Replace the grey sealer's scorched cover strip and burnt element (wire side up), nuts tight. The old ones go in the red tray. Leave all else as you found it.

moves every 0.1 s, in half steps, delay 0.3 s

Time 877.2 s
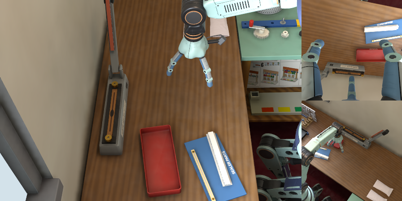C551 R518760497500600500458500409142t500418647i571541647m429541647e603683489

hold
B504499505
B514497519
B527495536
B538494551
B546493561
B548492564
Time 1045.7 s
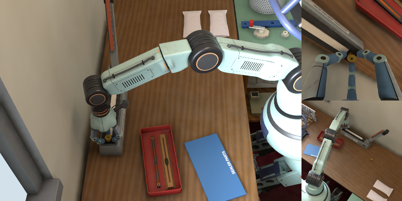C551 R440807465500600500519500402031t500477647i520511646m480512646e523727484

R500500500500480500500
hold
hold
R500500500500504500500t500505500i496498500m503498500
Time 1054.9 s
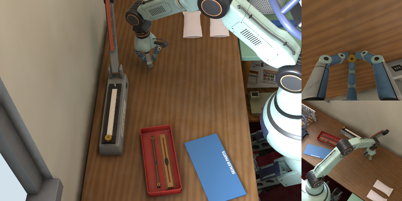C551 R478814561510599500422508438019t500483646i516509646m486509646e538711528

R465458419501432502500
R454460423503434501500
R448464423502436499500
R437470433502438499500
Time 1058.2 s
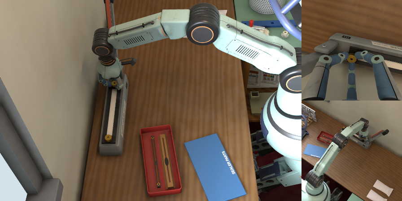C551 R443807528500599514453512412018t500483646i515508645m486508646e526721509

R500502500500598513500
R500502500502598513500
R498502501503598514500
R498502501501598515500
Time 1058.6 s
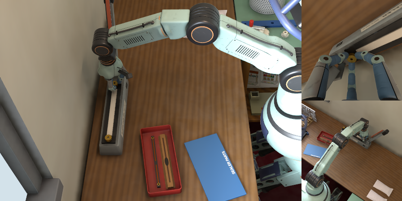C551 R443807528501599513405505469019t500483646i515509645m485508646e526721509

R500500500501598515500
R498500501500598513500
R498502501500598513500
R498502501501600515500
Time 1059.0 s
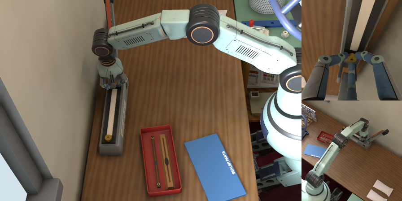C551 R443807528501599514409495542018t500483646i515509645m485508646e526722509

R498500501501598515500
R498500501500592513500
R498500501502556508500
R498500501502518504500t500508498m512492494
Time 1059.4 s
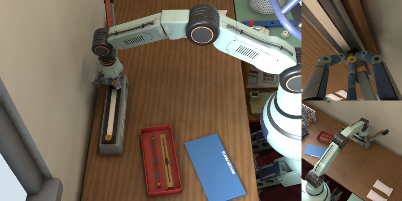C551 R443807528501599514463488592019t500483645i515509645m485508646e526722509

hold
R499500503500500500500
hold
Rt500506498i493496497m509494495
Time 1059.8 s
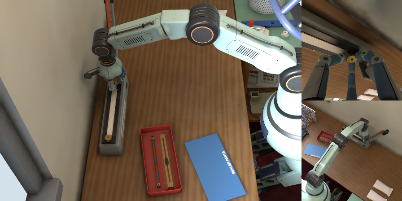C551 R443807528501599514507486599019t500483645i515509646m485509646e526721509

R500498500502494499500t500502499i498499499m503498498
R499494498502490499500t500499500i501501500m499501500
R499490498501486497500t500497500i502502500m497502500
R499488498501478497500t500496500i504502500m497502500
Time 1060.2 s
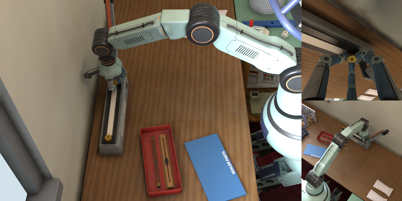C551 R443807528501599514507486599019t500483646i515509646m485508647e526721509

R499492498499446494500
R500498500498414487500t500497500i502501500m497502500
R501500502499402485500
R500502500500400487500
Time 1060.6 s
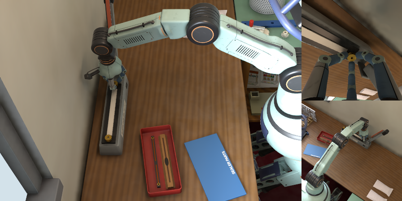C551 R443805528501599514496486599025t500480647i517511646m482510647e526721508

R500500500500398487500t500499500i501500500
R500500500502398486500
R500500500501398484500
R500500500499398485500
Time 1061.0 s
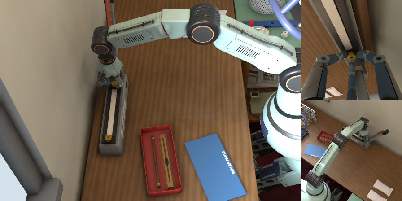C551 R443805528500599514431490572030t500477647i519512646m480512647e526721509

R500500500499398485500
R500500500500398487500
R500500500500398487500
R500500500499398485500
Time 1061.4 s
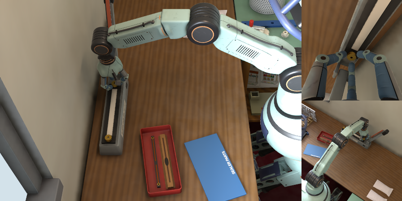C551 R443805527501599514400500503031t500477647i520512646m479512647e526721509

R500500500499398485500
R500500500500398487500
R500500500500400487500
R500500500502404486500
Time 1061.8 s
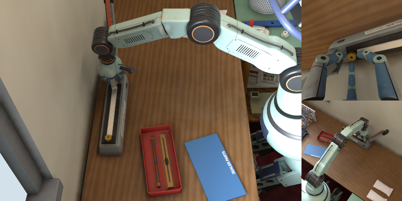C551 R443805528501599514427510432031t500477647i520512646m479512647e526721509

R500504500501426488500
R500508500499452494500
R500506500499476498500
hold
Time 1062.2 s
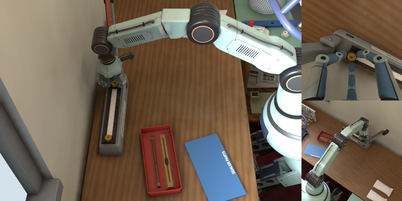C551 R443805528501599514496514401031t500477647i520512646m479512647e526721509

R500500500
hold
Rt500505500i496498500m505497499
R500502500500504500500
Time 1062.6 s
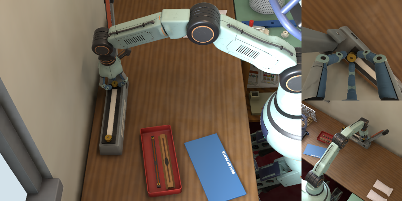C551 R443806528500599514518514403031t500477647i520512646m479512647e526721509

R500504500500508500500t500505500m505497500
R500504500500510500500t500501500i496498500m504498500
R500502500501516502500i496498500m504498500
R500502500502550508500t500503499i499499499m502499499
R500502500500588513500t500507497i495497497m505496497
